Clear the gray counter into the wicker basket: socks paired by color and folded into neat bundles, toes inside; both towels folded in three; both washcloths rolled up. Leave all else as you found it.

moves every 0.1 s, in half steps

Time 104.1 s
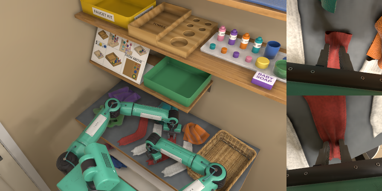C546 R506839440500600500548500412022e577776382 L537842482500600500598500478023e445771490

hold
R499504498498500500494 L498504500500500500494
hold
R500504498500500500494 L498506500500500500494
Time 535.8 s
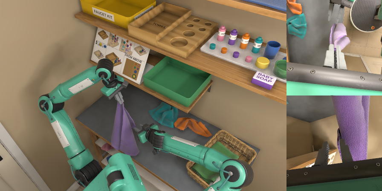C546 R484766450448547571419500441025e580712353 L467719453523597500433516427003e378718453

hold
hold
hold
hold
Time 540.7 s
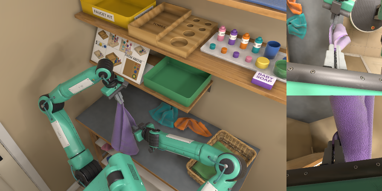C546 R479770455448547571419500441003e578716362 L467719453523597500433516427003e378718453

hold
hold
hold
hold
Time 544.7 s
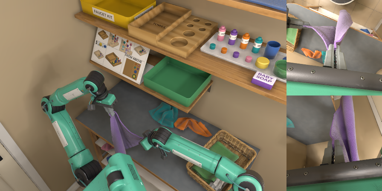C546 R491759423458578546429503430003e589715342 L456724437523597497415521548003e375729461

R516490475493496494500 L499514489506530500500
R514490477493496494500 L499512489506530500500
R510494484 L500506494504518499500
hold
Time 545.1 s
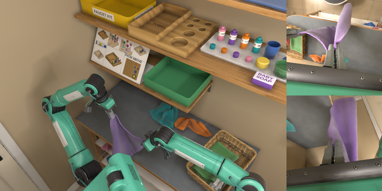C546 R494757419460582542431503428003e590716340 L456727436523597496426520564003e375731462

hold
L501498496500500500500
hold
hold
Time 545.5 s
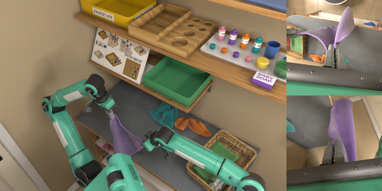C546 R494757419460582542431503428003e590716340 L456727436523597496426520565003e375731462

hold
L501498496
hold
hold
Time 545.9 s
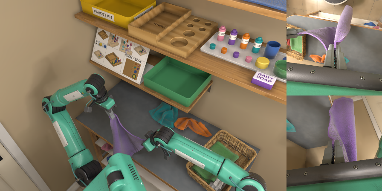C546 R494757419460582542431503428003e590716340 L456727436523597496426520565003e375731462

hold
R505496489497498495500 L501506494502514499500
R511492480495498495500 L502512492506528500500
R514490479495498495500 L500514492506532500500
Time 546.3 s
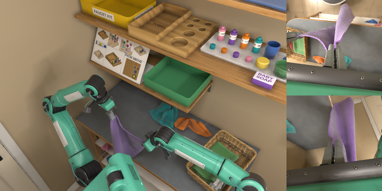C546 R495757418461583540431503427003e590716339 L456728436523597496431519570003e375732463

R514492477493498494500e500498490 L502514492506530500500
R512492478494496492500e498496491 L501514494506530500500
R509492480494496492500e500498494 L501514494506532500500
R509492480495496495500e501500496 L502514492505532497500
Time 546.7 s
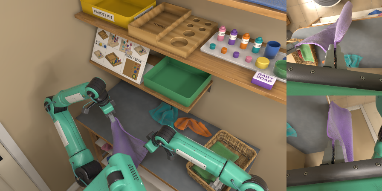C546 R497755413465586536433503426003e590715337 L457732435522597495450516585003e376734465

R509492480495496495500 L502516492505532497500
R509492480493496494500 L502518492506532500500
R509492482493496494500 L504520493506530500500e500510506
R507492481495496495500 L504520493505530497500e499510504
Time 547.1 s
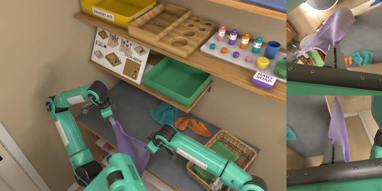C546 R499754410467589531435502424003e590715336 L457736434522597494472512595003e376737467

R507492481495496495500 L501520494505530497500
R506494483495496495500 L501520494506532500500
R506496483493496494500 L503522495506532500500
R506496483493496494500 L503524495504530499500
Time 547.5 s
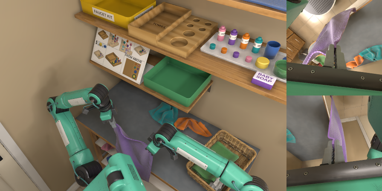C546 R501753406471592525437502422003e590714335 L458742433521597493498508600003e376740469

R504496484495498495500 L501524496505530497500
R501498486496498493500 L499526496507532498500
R501502486496498491500 L499528496507532498500
R503506488496498491500 L500530498507530498500
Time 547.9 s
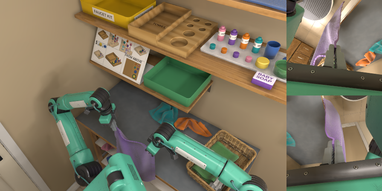C546 R502753403476595522439502421003e589713336 L458748433521597492522504598003e376744471

R503512488498500491500 L502532499509530498500e493516504
R503516488498500491500 L502534499507528498500
R501520488498500493500 L500534498506526500500
R500520490498500493500 L500532500506524500500
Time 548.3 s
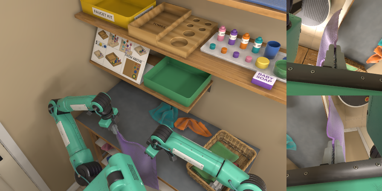C546 R502756401482596520439504421003e587712336 L458756433521598492542498591003e374748472

R502520492498500493500 L502528500507522498500
R502518492500500494500 L502526499505520497500
R500516492500500494500 L500524498504518499500
R500514492e494496500 L500522498504516499500
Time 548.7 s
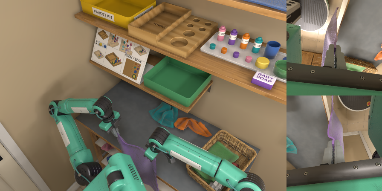C546 R502761401486597518439506421003e586711337 L458762434521598493556494583003e373752473

R500512494499500498500e496496501 L500518498504512499500
R501506496 L500508498502506500500
R501502496
hold
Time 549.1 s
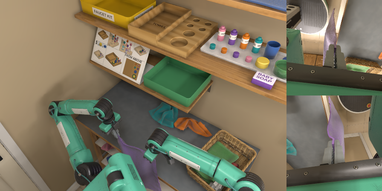C546 R502763400488598518439506421003e585710337 L458765434521598493560493579003e373754473

L501498496
hold
hold
hold
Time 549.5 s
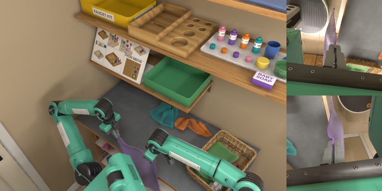C546 R502763400488598518439506421003e585710337 L458765434521598493560493579003e373754473

hold
hold
hold
hold
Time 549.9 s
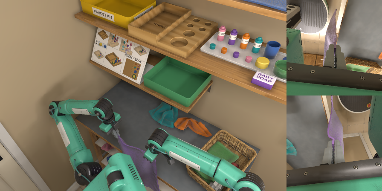C546 R502763400488598518439506421003e585710337 L458765434521598493560493580003e373754474

hold
hold
hold
hold
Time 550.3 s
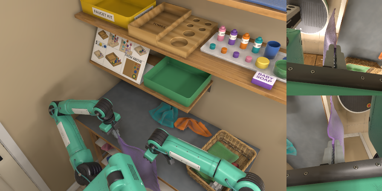C546 R502763400488598518439506421003e585710337 L458765434521598493560493580003e373754474

hold
hold
hold
hold
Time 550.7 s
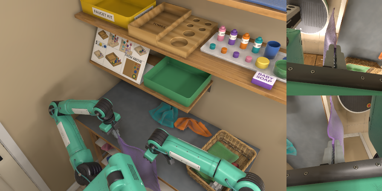C546 R502763400488598518439506421003e585710337 L458765434521598493560493580003e373754474

hold
hold
hold
hold
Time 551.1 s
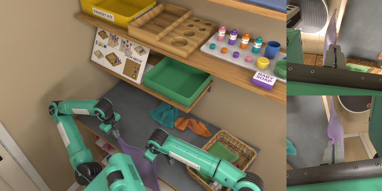C546 R502763400488598518439506421003e585710337 L458765434521598493560493580003e373754474

hold
hold
hold
hold
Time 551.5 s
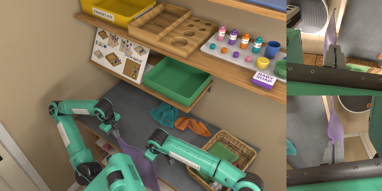C546 R502763400488598518439506421003e585710337 L458765434521598493560493580003e373754474

hold
hold
hold
hold
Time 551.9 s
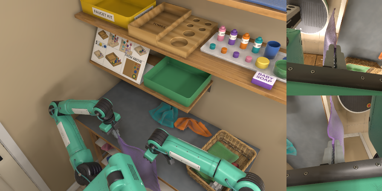C546 R502763400488598518439506421003e585710337 L458765434521598493560493580003e373754474

hold
R510500509503500495500 L508500510505500497500
R522500520509500490500 L517500523512500495500
R530502530512500486500 L525500533514500493500
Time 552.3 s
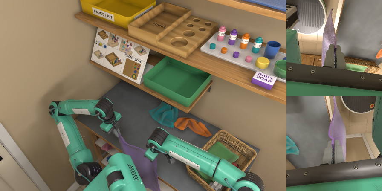C546 R504763403491598520439511421003e585710337 L460765437522597497560489579003e374754474

R534502535512500484500 L532500539518500492500
R541504543515500483500e491494502 L535502548521500491500e507498504
R546504549517500482500e492494500 L538504553523500489500e505500503
R545504550517500482500 L540504553522498487500e509508506
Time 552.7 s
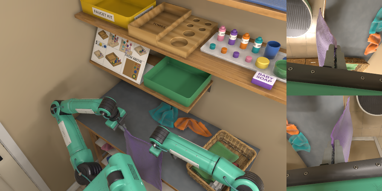C546 R513764413503595530441526423003e584709337 L468766448529595511559474577003e375754475

R545504552518500484500 L543504552520498486500e511508507
R544504554518500486500 L544502554520500486500e509508506
R543506552518500486500 L545502552520500486500e508510508
R543506550518502486500 L543504552520500486500e508512508
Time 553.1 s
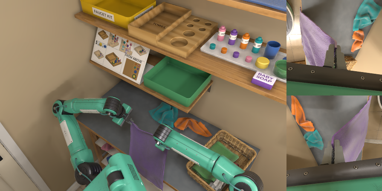C546 R522765424512591541445540427003e584709339 L476767459536590523556459573003e377756477

R543506550518502486500 L541504551517500488500e508512508
R541508549516500485500 L541506551517498488500e506512508
R541508549516500485500 L543508552518498486500
R542512548516500487500 L541510549516500487500
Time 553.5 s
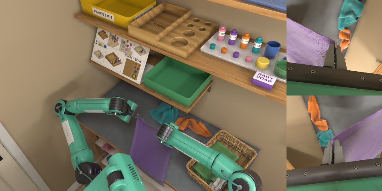C546 R532767437523582552450556434003e583710342 L486769472545582536550444566003e379758478

R538516547513500491500 L538514547513500491500
R538522545512500493500 L538520545513500491500
R536526544512500493500e505514522 L538524545513500491500
R536530544510500492500e502514523 L536528544510500492500
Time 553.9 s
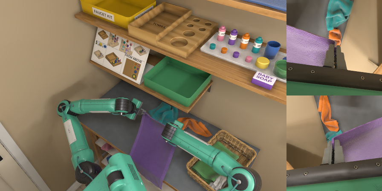C546 R541772448528576559453565440003e585713346 L495774483550575543546435560003e381762480

R535530542510500492500e506516526 L534530544510500492500
R535532540510500492500e508520527 L534532544510500492500
R535534540510500492500 L535532542510500492500
R535534540510500492500 L535532542508500492500
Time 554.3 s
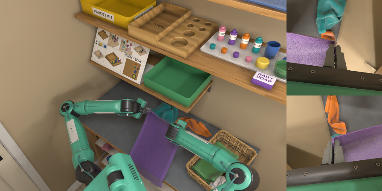C546 R547779457532570564457570444003e586717352 L501781492554570547543429556003e384767482

R532534539508500494500 L533532539508500494500e515512508
R532536537507500496500 L532536539508498494500
R532538537507500496500 L530536536508500494500
R527536532507500496500 L529534534507500496500
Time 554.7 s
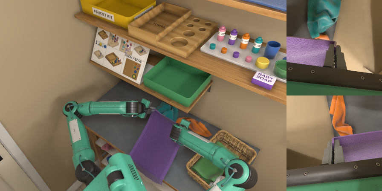C546 R555787466535565567460575448003e588724358 L509789502557565551539424552003e387770484

R522532526505500495500e502522525 L524530529505500497500
R517524521505500495500e501518521 L517524521505500497500
R515518514e504516516 L513516516505500497500
R509510506502500499500e504510509 L509508506503500497500
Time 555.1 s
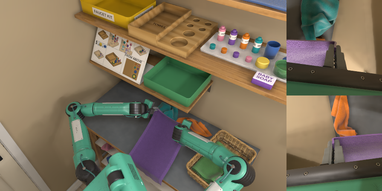C546 R560794473537562570462578451003e588727362 L514797508558561553538421549003e389773485

hold
hold
hold
hold
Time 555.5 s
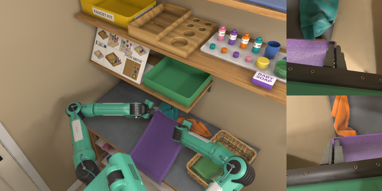C546 R560795473537561570463579451003e589728363 L514797509559561553537421549003e389773485

L500498498
hold
hold
hold
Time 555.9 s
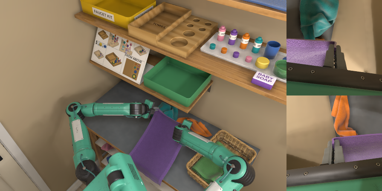C546 R560795473537561570463579451003e588728363 L514797509559561553537421549003e389773485

hold
hold
hold
hold
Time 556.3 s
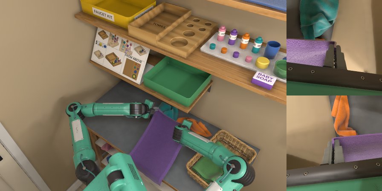C546 R560795473537561570463579451003e588728363 L514797509559561553537421549003e389773485

hold
hold
hold
hold
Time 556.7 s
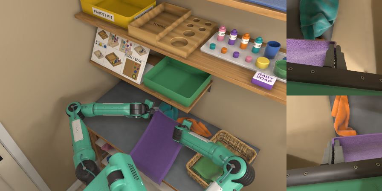C546 R560795473537561570463579451003e588728363 L514797509559561553537421549003e389773485

hold
R502498499 L502498499
R509502506504500499500 L509502506504500499500
R515506516507500496500 L515506516507498496500
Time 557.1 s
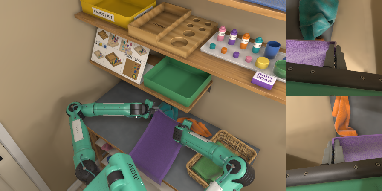C546 R561795474537560571463579452003e589728363 L515797510559560554537420548003e390774486

R519510521508500494500 L519508523508498494500
R521510524508500494500 L519508523508500494500
R521508524508500494500 L521506524508500494500
R519508521508500494500 L521508524508500494500
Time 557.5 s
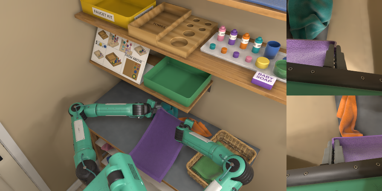C546 R565798480540555574467583456003e589732367 L519800515561554557533416544003e392776487

R519508521508500494500e500516515 L519508521508500494500
R518506519508500494500e499516514 L516506518508500494500
R510502511e500510508 L510502511
L502496500502500499500
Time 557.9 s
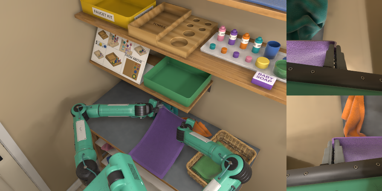C546 R569800484542550576470586460003e589735369 L523802520563550560530413540003e395779487

R499496496502500500500
R499498496
L500498498
hold
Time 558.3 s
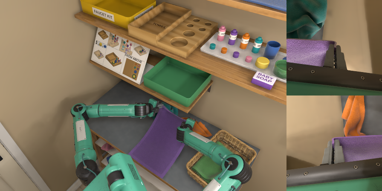C546 R569800484542550576469587460003e589735369 L522801520563549560530413540003e394779487

L500498498
hold
L500496498
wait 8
R489502485495500503500 L489504487497500503500
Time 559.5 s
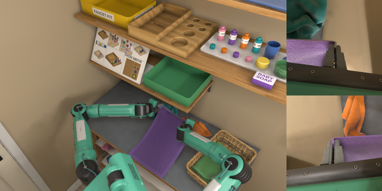C546 R568800484541550576469586460003e589735369 L522802520563550560530414540003e395779487

R478508474492500508500 L478510474492500508500
R468514461487500511500 L468514463487500511500e487488495
R464520454483500512500 L464518454483500512500e481486493
R465520452483500512500 L463522450483500512500
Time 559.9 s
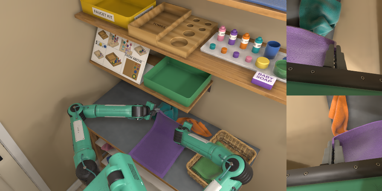C546 R561804476537561570463579451003e589733367 L515806511559561554537421549003e390777486

R463524450484500513500e502494492 L463524450484500515500
R463526450484500513500e501494494 L465526450484500513500
R465528452485500511500e500498498 L467528452484500513500
R468530455487500509500e501504502 L468532457487500511500
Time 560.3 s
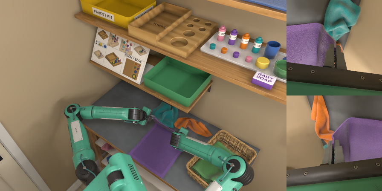C546 R553810466531572563456569442003e590732366 L507812501552572546544431557003e386776485

R470534455488502507500e500508506 L469536457492500508500
R471538458490502506500e502512509 L471540460492498508500
R471542460490502506500e501514513 L470542462492498508500
R474544463490502506500e500514515 L474542463494498509500
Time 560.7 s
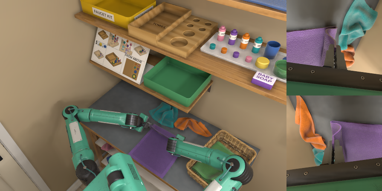C546 R547818458529577557453564439003e590733367 L501820494548576543546436562003e383778483

R476546463491502504500e498518518 L476546465494498509500
R478546466491502504500e497520520 L477548467494498509500
R477548467491502504500e496522524 L479548470494498509500
R482542475493502502500e497520522 L484540475
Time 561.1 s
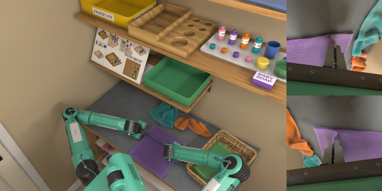C546 R542828451527581551450558435003e589737371 L496831487543581540549442565003e381781483

R488532483496502501500 L488532483497500505500
R494516490 L494516490499500504500
hold
R501498496
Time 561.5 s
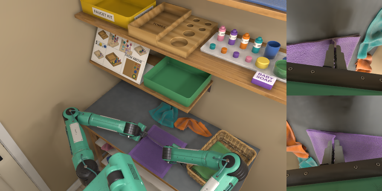C546 R541833449528582550450556435003e589739374 L494835485541582539550444566003e381782483

hold
hold
R496498493500500500521 L496498493500500500521
R491496485500500502529 L491496485500500500529
R486486480497500503500 L486486480498500501500
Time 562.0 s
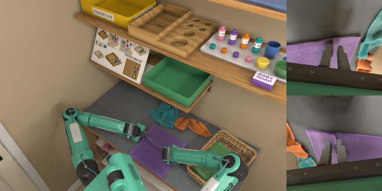C546 R540833448527583549449556434023e589739373 L493835484541582539550444566025e380782482

R485478478495500505500 L485478476495500505500
R489484485 L490484483
R498494493
hold
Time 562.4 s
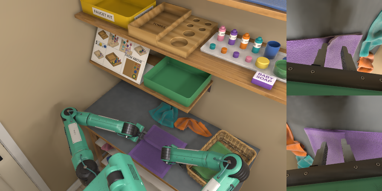C546 R538830445525584547448553433032e589737372 L491832481539584537551447567032e379781482

hold
hold
R496476493495500505505 L496476493495500505505
R492458490487500509510 L493458488487500509510
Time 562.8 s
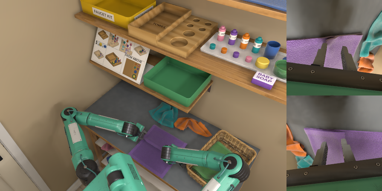C546 R537828445524586546448551432036e589736370 L491831481538585535552449568037e380780482

R498464493485500511500 L496462491484500513500
R505482503480500514503e509502490 L506478501482500516503
R519494523478500515500 L521492522479500517500
R533500541478500515503 L533498539479500517503e557488520
